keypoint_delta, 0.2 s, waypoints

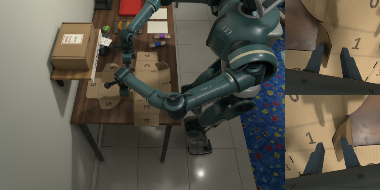R -97 1018 830, 0 97 -23, 2 23 97, 33. L -101 1018 674, 1 97 22, 2 -22 97, 32. Base. Camera 1078, -1 84 54, 100 2 0

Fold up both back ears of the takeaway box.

R500527489498490484498496472 L501528512499490516499496528 B499500500
